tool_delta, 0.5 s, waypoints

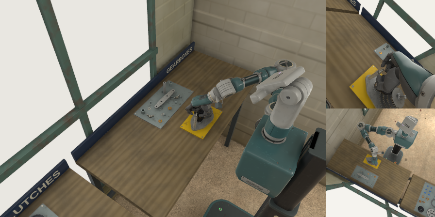R 169 981 866, -9 99 -8, -97 -6 25, 16, tips 17 25 107, 18 69 108, 7 44 74, -10 40 65, -22 40 58. Base. Camera 1091, 0 73 68, 100 0 0

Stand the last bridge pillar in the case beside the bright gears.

R442564466500500500501t501499501i500500500m500500500r500500501l500499501 B500500500
